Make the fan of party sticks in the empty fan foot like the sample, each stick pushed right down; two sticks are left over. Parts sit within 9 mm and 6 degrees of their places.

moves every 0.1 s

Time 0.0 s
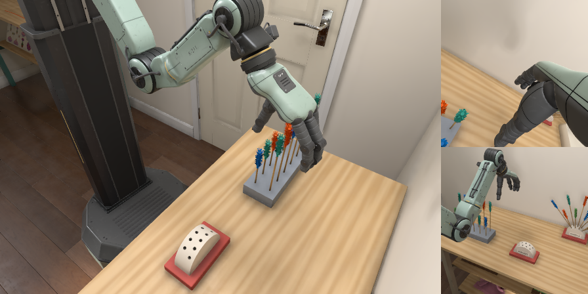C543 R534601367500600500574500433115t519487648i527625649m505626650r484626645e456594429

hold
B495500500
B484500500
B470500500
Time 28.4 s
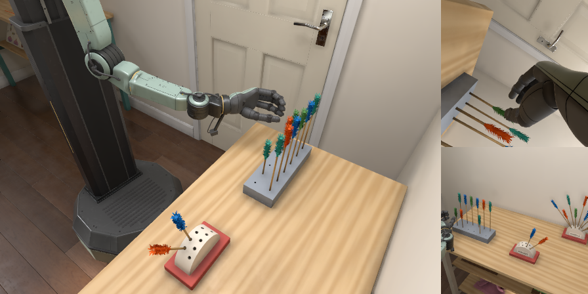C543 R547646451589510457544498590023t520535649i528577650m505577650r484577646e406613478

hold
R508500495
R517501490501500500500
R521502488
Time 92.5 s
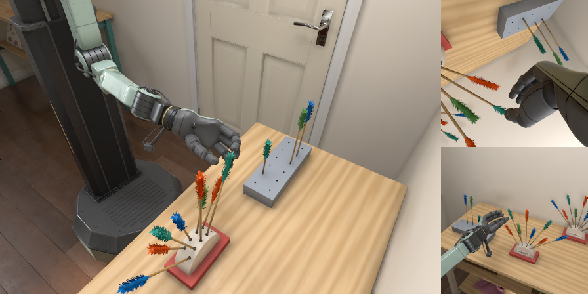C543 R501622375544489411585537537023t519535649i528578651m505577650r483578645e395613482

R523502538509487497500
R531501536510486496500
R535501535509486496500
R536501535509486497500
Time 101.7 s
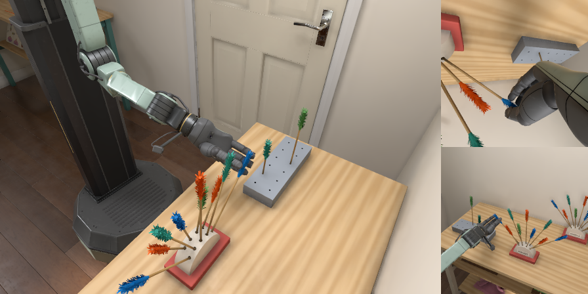C543 R513635381565486425557575535016t519537649i527572651m505573650r483569646e400613476

Rt500495500i500505500m500505500r500506500
Rt500493499i500509499m500508500r500509499
Rt500491499i500511499m500511500r500513499
Rt500490499i500511499m500511500r500514500
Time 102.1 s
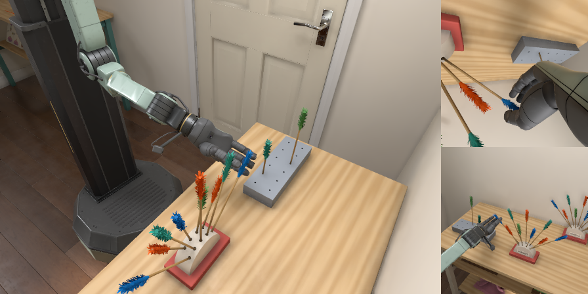C543 R513635381565486425557575535034t519529649i527582650m505583650r483580645e400613476

Rt500490500i500511500m500511500r500512500
Rt500491500i500509500m500509500r500511500
hold
hold
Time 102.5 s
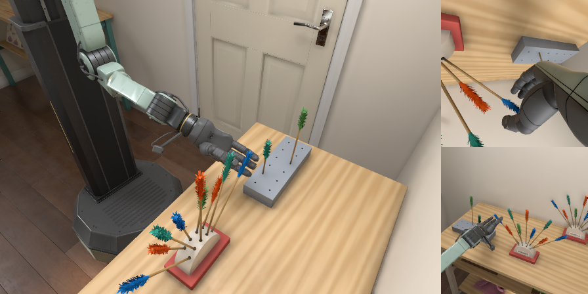C543 R513635381565486425557575535054t519519648i527593650m505593650r483593645e400613476

Rt501499500
hold
R496501505
R489502513
R483501519
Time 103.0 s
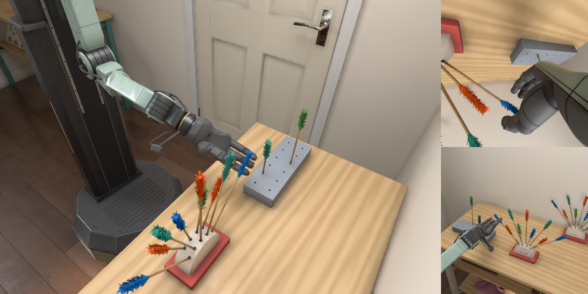C543 R512635383565486425556575535055t520519648i527593650m505593650r483594645e398613479

R478500523
R474491519
R472478509
R473468501
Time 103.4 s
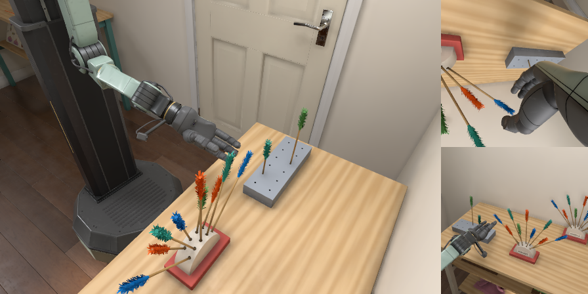C543 R500630391565487425556575535055t520519648i527593650m505593650r483594645e389613488

R474463496
R477466494
R483474495
R490484496
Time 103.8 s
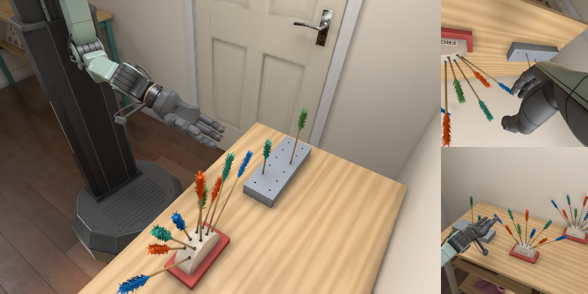C543 R490617390565487425556575536055t520519648i527593650m505593650r483594645e387613492

R496493498
hold
hold
hold
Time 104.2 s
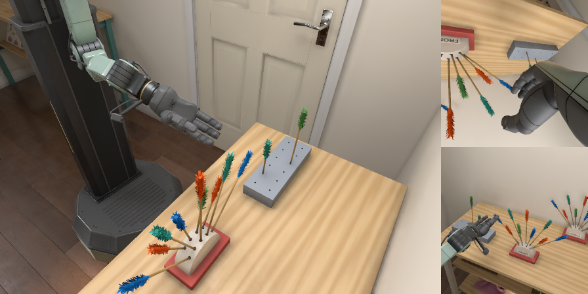C543 R489615389565486425556575535055t520519648i527593650m505593650r483594645e387613492

hold
hold
hold
hold
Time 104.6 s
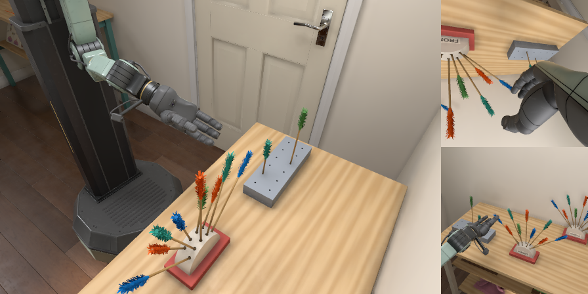C543 R489615389565486425557575535055t520519648i527593650m505593650r483594645e387613492

hold
hold
hold
hold
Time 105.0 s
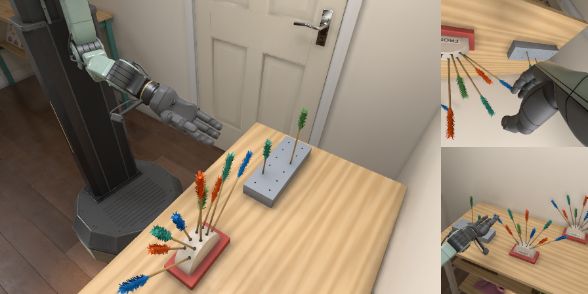C543 R489615389565486425557575535055t520519648i527593650m505593650r483594645e387613492

done
